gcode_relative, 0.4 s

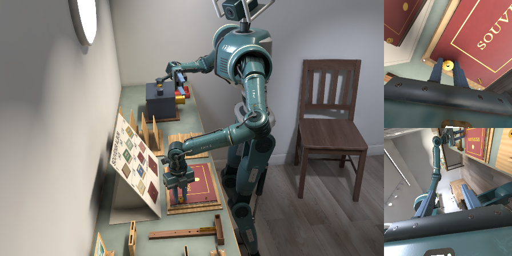R 317 -44 281, -19 97 -16, 1 -16 -99, 60. L 380 499 34, 0 -1 -100, -94 -34 1, 23. Base. Camera 402 1633 909, -6 -89 -45, -99 9 -5

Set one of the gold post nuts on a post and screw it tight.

T2 G91 G1 X-0.3 Y-0.2 Z-0.3 A0.0 B-0.2 C-47.9 S0.0
